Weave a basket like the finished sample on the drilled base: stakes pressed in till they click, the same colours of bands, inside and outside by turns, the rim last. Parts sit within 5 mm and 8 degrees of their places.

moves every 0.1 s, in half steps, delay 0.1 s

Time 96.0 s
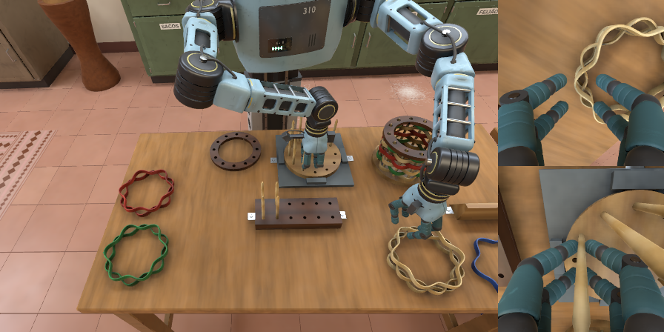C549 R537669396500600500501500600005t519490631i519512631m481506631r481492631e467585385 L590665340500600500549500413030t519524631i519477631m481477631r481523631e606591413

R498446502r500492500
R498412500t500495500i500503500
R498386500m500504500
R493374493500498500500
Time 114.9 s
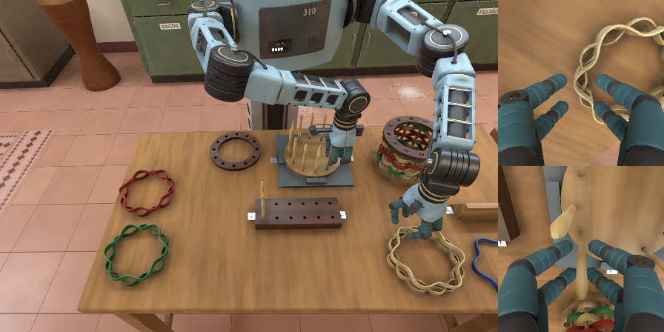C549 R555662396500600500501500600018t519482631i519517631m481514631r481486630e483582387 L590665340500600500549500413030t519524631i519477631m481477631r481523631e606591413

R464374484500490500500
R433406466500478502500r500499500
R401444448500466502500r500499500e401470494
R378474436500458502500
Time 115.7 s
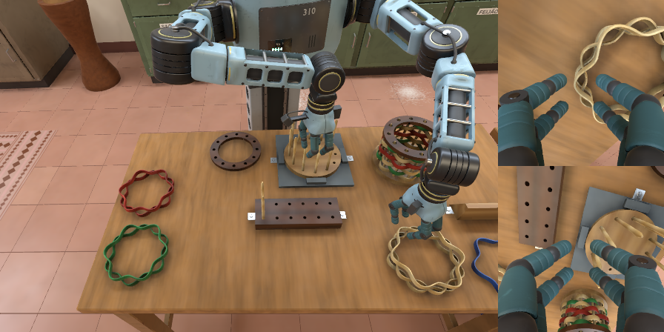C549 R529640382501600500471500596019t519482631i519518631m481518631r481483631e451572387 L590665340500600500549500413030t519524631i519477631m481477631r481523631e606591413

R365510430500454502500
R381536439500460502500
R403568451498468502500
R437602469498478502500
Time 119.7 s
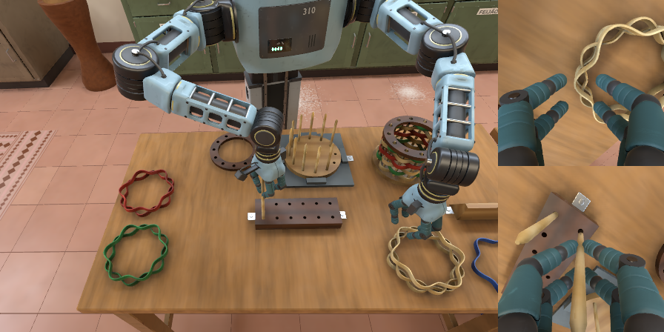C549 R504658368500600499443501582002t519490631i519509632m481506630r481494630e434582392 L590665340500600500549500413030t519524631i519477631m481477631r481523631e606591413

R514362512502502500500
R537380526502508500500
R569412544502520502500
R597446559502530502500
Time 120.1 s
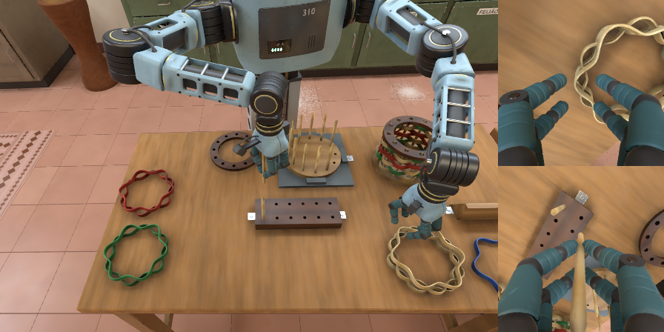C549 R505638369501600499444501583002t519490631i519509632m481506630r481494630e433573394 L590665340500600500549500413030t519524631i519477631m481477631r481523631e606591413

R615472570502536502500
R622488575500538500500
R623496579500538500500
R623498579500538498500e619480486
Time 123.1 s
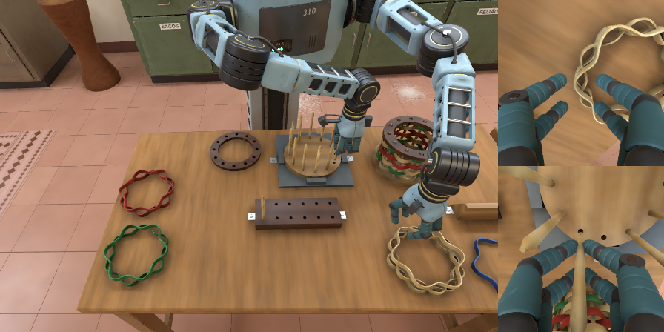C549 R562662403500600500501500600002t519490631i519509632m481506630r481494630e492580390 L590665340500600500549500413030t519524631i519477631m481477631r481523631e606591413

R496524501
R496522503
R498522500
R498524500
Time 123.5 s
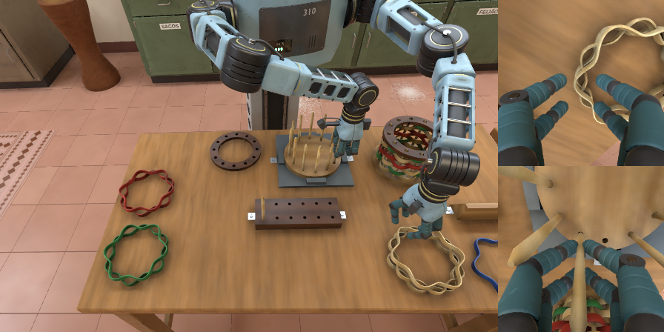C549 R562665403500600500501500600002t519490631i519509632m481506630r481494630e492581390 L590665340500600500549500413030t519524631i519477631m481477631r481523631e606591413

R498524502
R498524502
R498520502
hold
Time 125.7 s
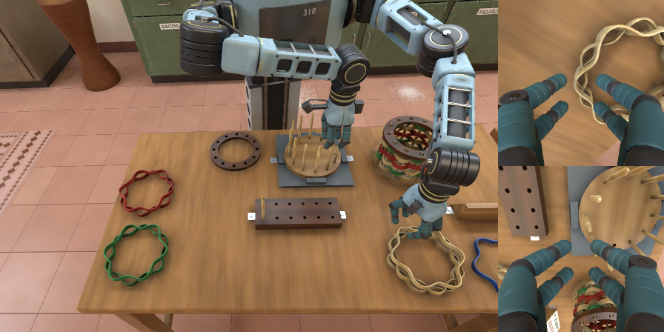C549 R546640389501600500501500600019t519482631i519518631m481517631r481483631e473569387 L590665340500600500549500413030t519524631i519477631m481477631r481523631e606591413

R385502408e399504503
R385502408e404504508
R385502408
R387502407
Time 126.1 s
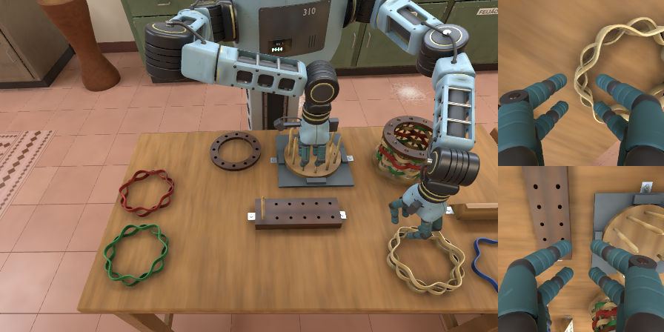C549 R528640374501600500501500600019t519482631i519518631m481517631r481483631e456569387 L590665340500600500549500413030t519524631i519477631m481477631r481523631e606591413

R387506407
R392514411
R409544426
R431578446
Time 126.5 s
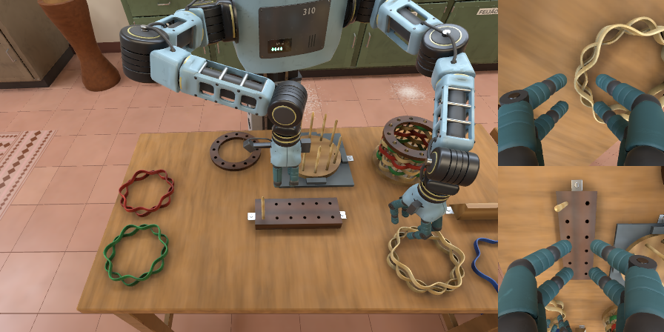C549 R509642358501600500501500600019t519482631i519518631m481517631r481483631e441573390 L590665340500600500549500413030t519524631i519477631m481477631r481523631e606591413

R457610467
R479624486
R491616498e518546488
R498598502
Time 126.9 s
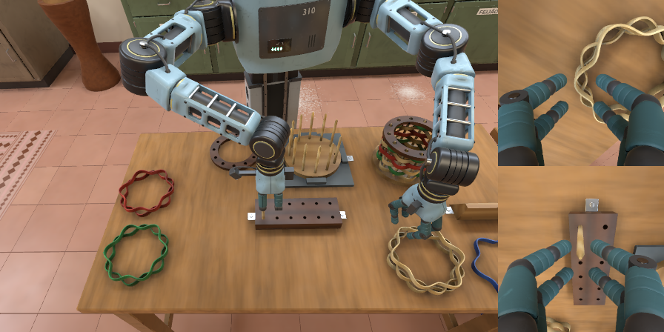C549 R504660354500600501501499600019t519482631i519518631m481517631r481483631e440580389 L590665340500600500549500413030t519524631i519477631m481477631r481523631e606591413

R501574504
R501554504
R501532504
hold
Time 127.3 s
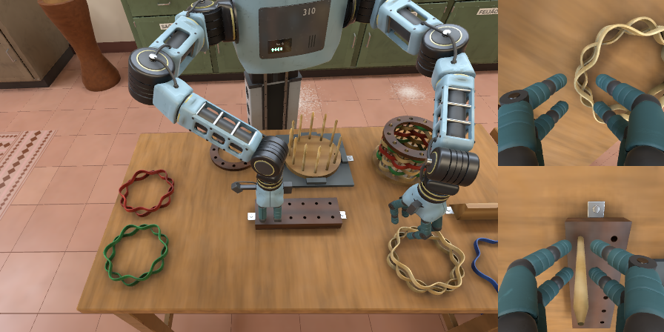C549 R504670354500600500501500600019t519482631i519518631m481517631r481483631e442584388 L590665340500600500549500413030t519524631i519477631m481477631r481523631e606591413

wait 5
R500500502
hold
hold
R500500502t500505500i500494500m500496500r500506500
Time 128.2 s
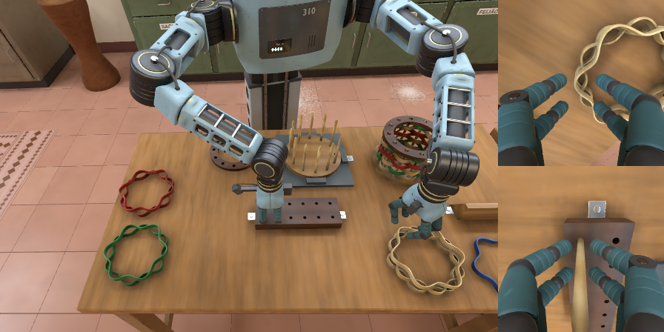C549 R504670354500600500501500600019t519482631i519518631m481517631r481483631e443585388 L590665340500600500549500413030t519524631i519477631m481477631r481523631e606591413

hold
Rt500505500m500496500r500506500
Rt500505500i500494500m500496500r500506500
R500500502t500505500i500494500m500496500r500506500
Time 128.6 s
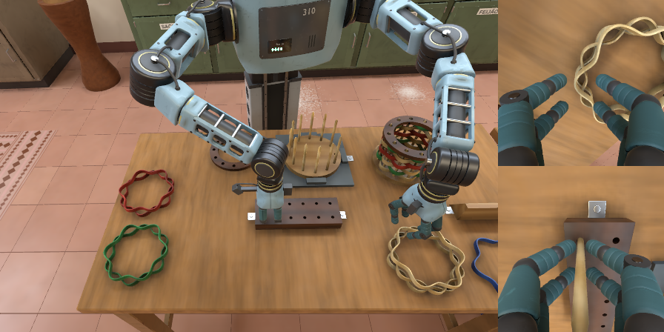C549 R504671354500600500501500600008t519488631i519512631m481513631r481489631e443585388 L590665340500600500549500413030t519524631i519477631m481477631r481523631e606591413

Rt500505500i500494500m500496500r500506500
Rt500500499i500499499m500496500r500505499
Rt500500499i500500499m500496500
Rm500496500r500502500
Rm500495500
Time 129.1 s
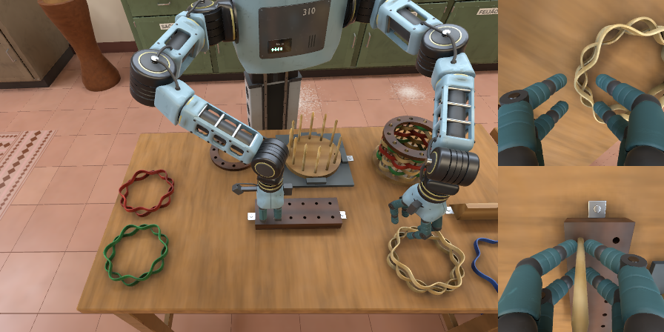C549 R504671354500600500501500600006t519489631i519511632m481509631r481494631e443585388 L590665340500600500549500413030t519524631i519477631m481477631r481523631e606591413

Rt500504499i500493498m500496498r500505498
Rt500505498i500491497m500494497r500508496
R500488502i500492497m500496497r500507496
R500466502m500495497
R500434502t500505498r500506497
R500404502i500492497r500506497
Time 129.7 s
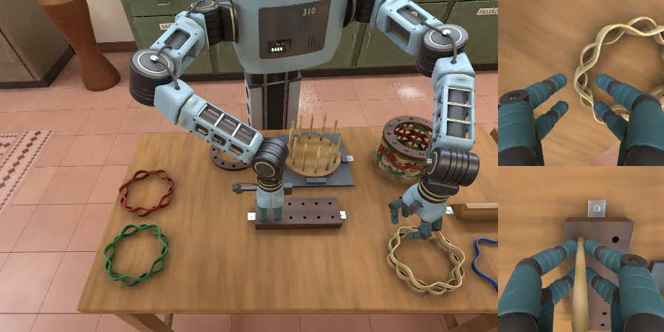C549 R504669354500600500501500600004t519490631i519510631m481508631r481495631e442584388 L590665340500600500549500413030t519524631i519477631m481477631r481523631e606591413

R501380504m500493497r500507497
R500362502t500506498i500490496m500492497r500509496
R506356509t500507497i500489495m500491496
R516358519502496502500t500508497i500488495m500489496r500511495e502438512
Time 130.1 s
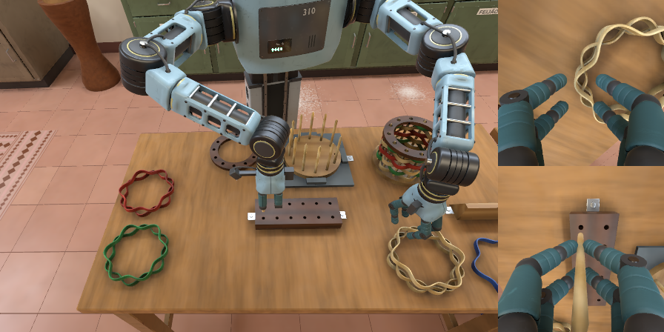C549 R504653354500600499501501600003t519490631i519509631m481508630r481495631e439577390 L590665340500600500549500413030t519524631i519477631m481477631r481523631e606591413

R538382542502488502500t500509496i500487494m500488494r500512494e517448505
R564418569502476502500i500486494e532458498
R585452592500468500500
R597478604500464500500
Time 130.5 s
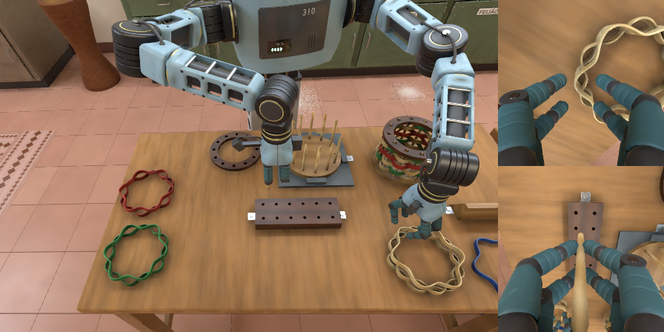C549 R509633359500600500496500600003t519490631i519509631m481507630r481496631e440569391 L590665340500600500549500413030t519524631i519477631m481477631r481523631e606591413

R602490609502462500500
R604498611502462500500
R605500613502462500500
R605500613502462500500
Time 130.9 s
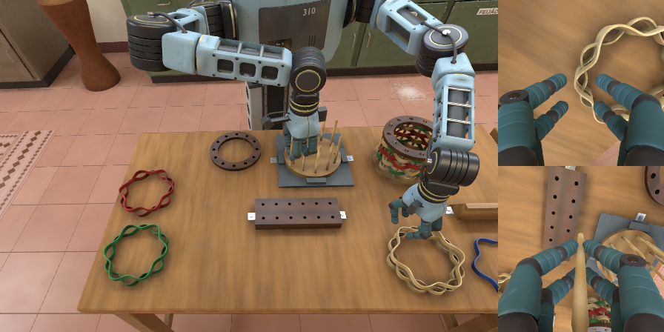C549 R524631375500600500476500597002t519490631i519509631m481507630r481496631e450566389 L590665340500600500549500413030t519524631i519477631m481477631r481523631e606591413

R603500613502462500500
R603500613502462498500
R603500613500462498500
R605500613500462498500e615494517
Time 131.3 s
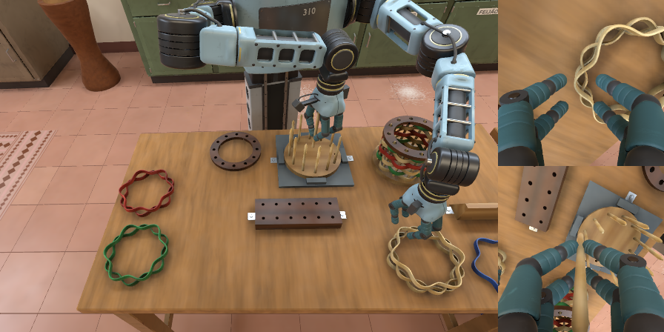C549 R541631391499600500457500590002t519490631i519509631m481507630r481496631e466565388 L590665340500600500549500413030t519524631i519477631m481477631r481523631e606591413

R600510609502462498500
R595528604502464498500
R577558585502470498500
R552594557
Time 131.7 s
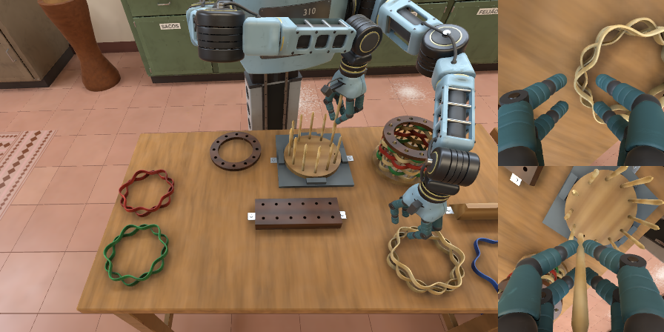C549 R557632408499600500440500580002t519490631i519509631m481507630r481496631e484565391 L590665340500600500549500413030t519524631i519477631m481477631r481523631e606591413

R526620532
R511632514
R501622506
R498598502
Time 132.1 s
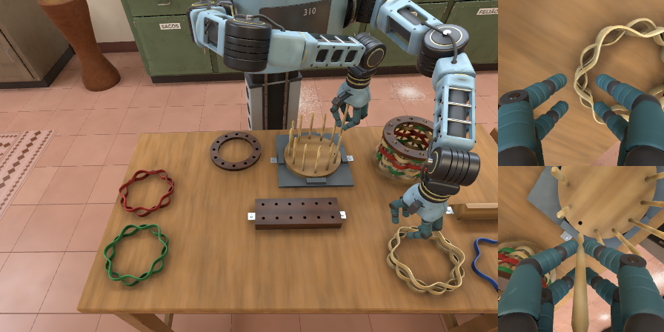C549 R564648415499600501433499574002t519490631i519509631m481507630r481496631e494572393 L590665340500600500549500413030t519524631i519477631m481477631r481523631e606591413

R498566500
R498536500
hold
hold
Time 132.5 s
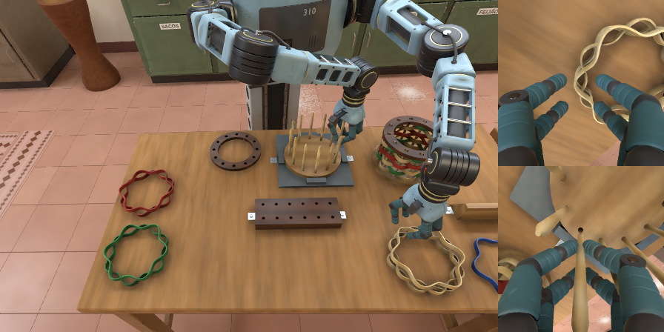C549 R564662415500600501433499574002t519490631i519509631m481507630r481496631e496579393 L590665340500600500549500413030t519524631i519477631m481477631r481523631e606591413

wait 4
R496500501
hold
hold
R496498501
hold
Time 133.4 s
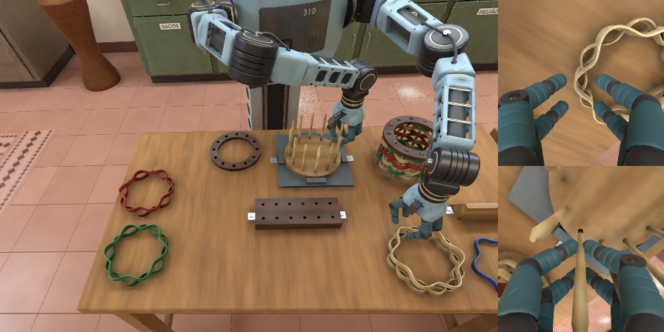C549 R564662415500600500433500574002t519490631i519509631m481507630r481496631e496579393 L590665340500600500549500413030t519524631i519477631m481477631r481523631e606591413

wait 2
R498510500
R498520500
R498524500
R496522501
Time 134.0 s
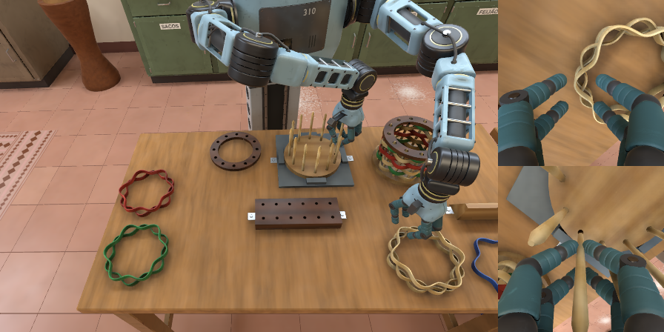C549 R564663415500600500433500574002t519490631i519509631m481507630r481496631e496579393 L590665340500600500549500413030t519524631i519477631m481477631r481523631e606591413

R496522503
R496524503
R498524502
R498524502
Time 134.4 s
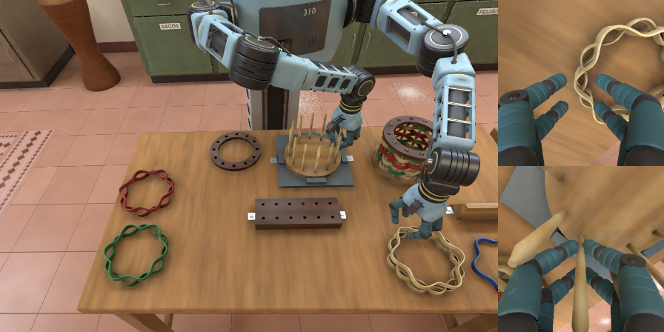C549 R563667415500600500433500574002t519490631i519509631m481507630r481496631e497582393 L590665340500600500549500413030t519524631i519477631m481477631r481523631e606591413

hold
R498516500
hold
hold
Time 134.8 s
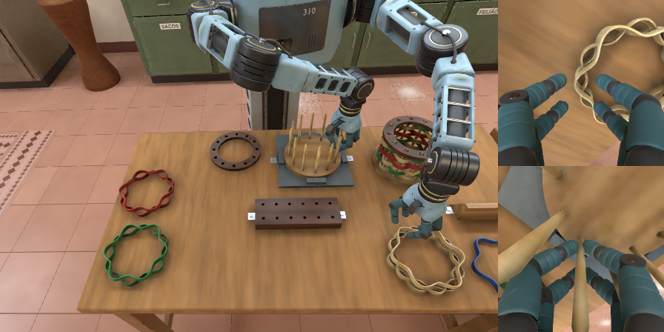C549 R563669415500600500433500574002t519490630i519509631m481507630r481496631e498583393 L590665340500600500549500413030t519524631i519477631m481477631r481523631e606591413

R498506500t500506498i500489495m500491496r500510496 L498512500t500495500i500506500m500506500r500494500
R498502500t500502500i500496499m500497499r500503499 L497524496
R498498500t500499500i500501500m500501500r500499500 L497536496t500495500i500506500m500506500r500494500
R498492500t500497500i500503500m500503500r500497500 L499538496t500495500i500506500m500506500r500494500
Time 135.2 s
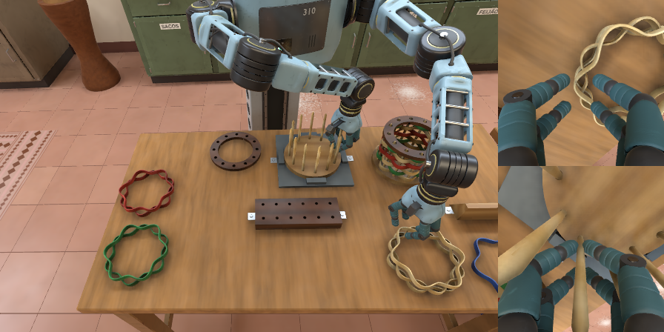C549 R563669415500600500433500574003t519490631i519510631m481508631r481495631e498583393 L590667340500600500549500413022t519520631i519481631m481481631r481519631e605592413

R498472502t500495500i500505500m500505500r500495500 L498534498t500495500i500506500m500506500r500494500
R498444502t500485500i500515499m500514500r500483500 L498528500t500495500i500506500m500506500r500494500
R496410503t500489500i500513499m500514500r500484500 L498516502t500495500i500506500m500506500r500494500
R494382501i500509500r500487500 Lt500495500i500506500m500503500r500494500
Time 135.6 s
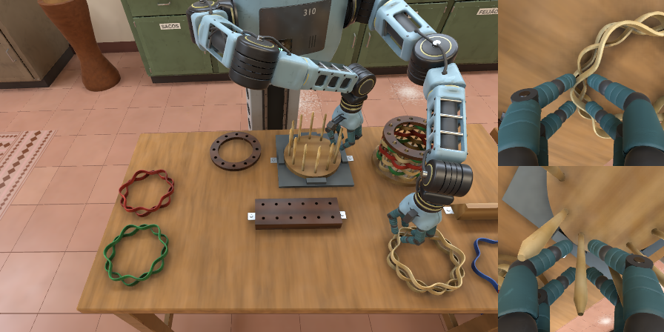C549 R564664415500600500433500574022t519480631i519518631m481516631r481486631e497581393 L590672339500600501549501413010t519514631i519487632m481487632r481513631e602596412

R483370495500502500500i500503500 Lt500496498i500506497m500506497r500494497
R465372486500506500500m500502500 Lt500491495i500515492m500516492r500485492
R431404468500516502500 Lt500485492i500524486m500524486r500476486
R400440454500526502500 Lt500484492i500524486m500525486r500475486
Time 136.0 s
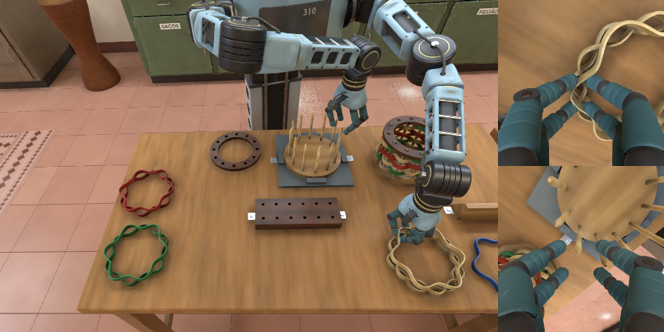C549 R559643413501600500436501576031t519476631i519524631m481523631r481476631e488569391 L590673339500600500549500413005t518511630i519490630m481490630r481510631e602597412

R375470444500532502500 Lt501486493i500523487m500524487r500476487
R364488438500536502500
R360496437500536502500
R360498437500536502500e354492505
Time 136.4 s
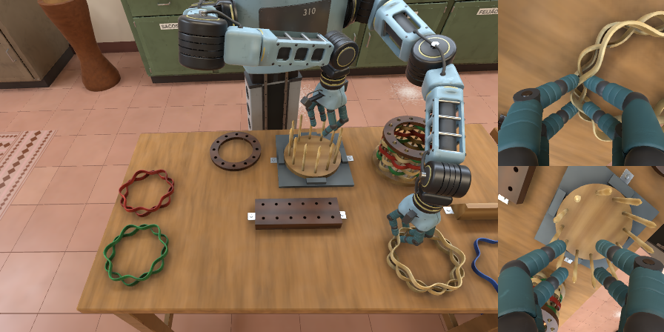C549 R542639405501600500448501585031t519476631i519524631m481523631r481476631e473566388 L590673339500600500549500413004t518511630i519491630m481490630r481510630e602597412

R360500437500536502500
R360500437500536502500 L499494504
R360502437500536502500 L499476504
R360506437500536502500 L497452507
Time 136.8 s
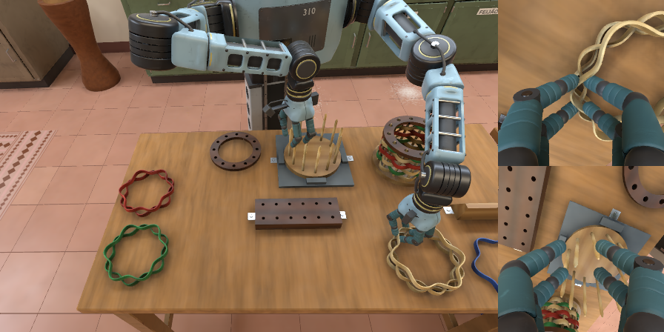C549 R518639393501600500468501595031t519476631i519524631m481523631r481476631e443566391 L590672339500600500549500413004t518511630i519491630m481490630r481510630e602596412

R360512437500536502500 L492424514
R360518439500536502500e386530562 L485406529
R362526439501536504500e393530567 L466410557
R365532440501536504500 L447424587
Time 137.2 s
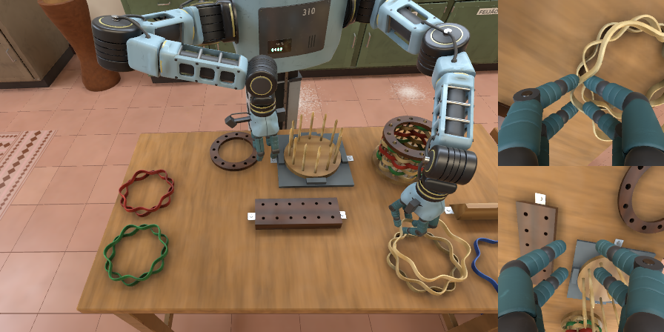C549 R497642383501600500487500599031t519476631i519524631m481523631r481476631e423571401 L587660342500600500549499413003t518511630i519491630m481490630r481510630e610588415

R365536440500536502500 L433438608
R365538440500536502500 L427444620
R362538439500536502500 L425448622
R362538439498536502500 L425448622502502502500
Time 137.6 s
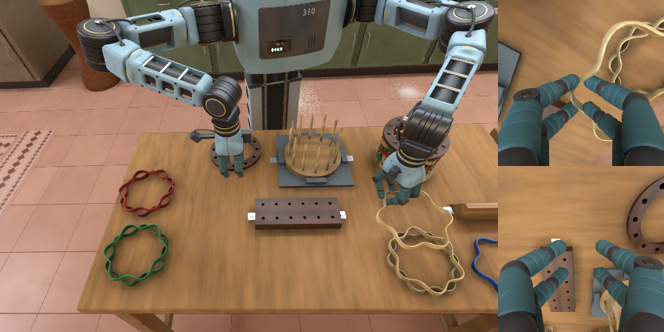C549 R479646374501600501503499600031t519476631i519524631m481523631r481476631e413576409 L578652357501600499549499413003t518511630i519491630m481490630r481510630e618582419

R362538439499536504500 L425448622e525458526
R362540439499536504500 L426450624
R364540438498536502500 L426452624502500502500
R364538438498534502500 L424458624
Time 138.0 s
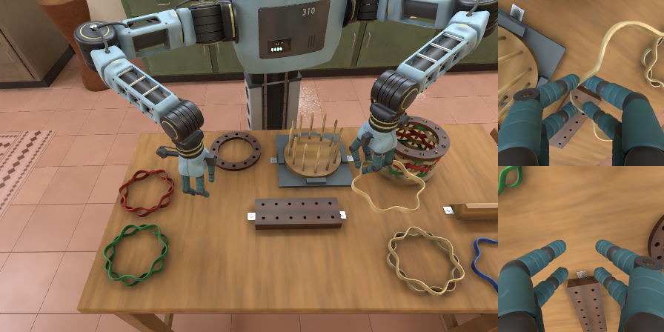C549 R458652364501600501523499597031t519476631i519524631m481523631r481476631e406581418 L566644375501600499549498413003t518511630i519491630m481490630r481510630e624575424

R365538440498534502500 L424468626
R365538440498534502500 L423480629
R374544445498534502500 L423488629
R387550450498532502500 L421494629
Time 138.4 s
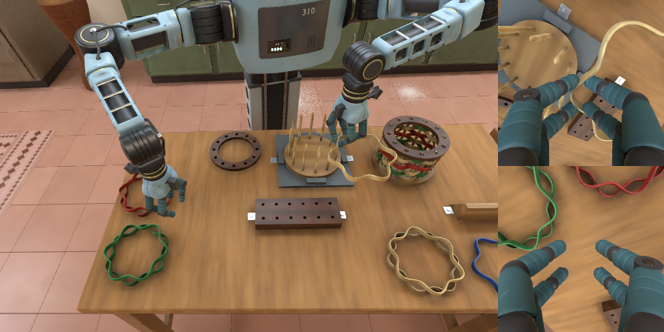C549 R434659353501600501542499591031t519476631i519524631m481523631r481476631e404584421 L552639397500600498549498413003t518511630i519491630m481490630r481510630e623570425

R418552465 L421498629
R449550479 L423500629e441480466
R476536490 L426500626e430478464
R489520498 L430502617
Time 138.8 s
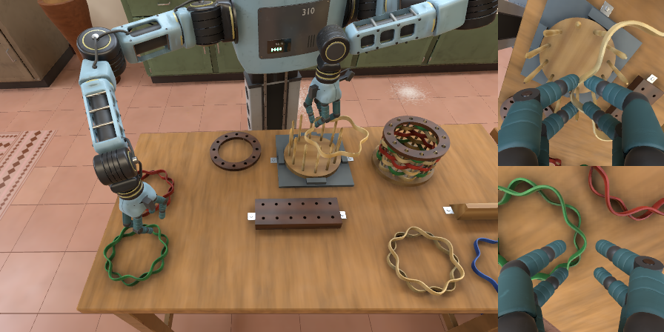C549 R424667348501600501550499587031t519476631i519524631m481523631r481476631e406585418 L540639416501600499549498413003t518511630i519491630m481490630r481510630e614567420

R496508501498502502500 L446512594
L465520564
L482520536
L493512518
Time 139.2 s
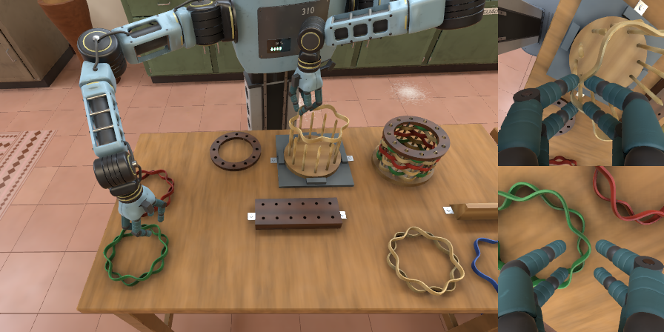C549 R423668348500600500551500586031t519476631i519524631m481523631r481476631e406586417 L533641427501600499549499413003t518511630i519491630m481490630r481510630e606566416

hold
hold
R501498504 Lt501487494i499523487m499524487r499476486
hold
hold
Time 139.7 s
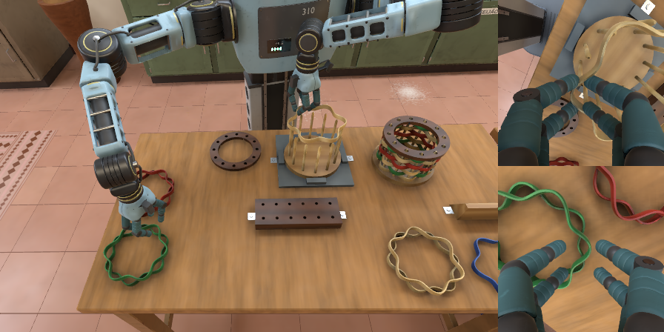C549 R423668348500600500551500586031t519476631i519524631m481523631r481476631e406586417 L532642428500600500549500413003t518511630i519491630m481490630r481510630e605566416

Li499523487m499524487r499476486
R505496503 L502500502i499523488m499524487r499476487
hold
Li499523487m499524487r499476486
R503498504 L502500502i499523487m499524487r499476486
Li499523487m499524487r499476486
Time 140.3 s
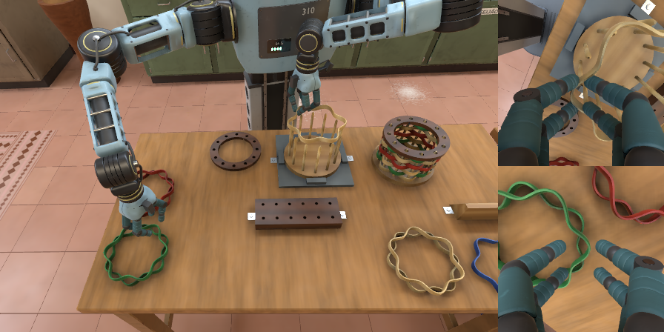C549 R424668348500600500551500586031t519476631i519524631m481523631r481476631e406585417 L533642428500600500549500413003t518511630i519491630m481490630r481510630e605566416

Li499523487m499524487r499476486
Li499523487m499524487r499476486
Li499523487m499524487r499476486
L503506504500498500500i499523487m499524487r499476486
L503516504500496500500t501487495i499523488m499524487r499476487
L503526504i499523488m499524487r499476487
L503532504i499522487m499524487r499476486
L503540504502498502500i499522487m499523487r499476486
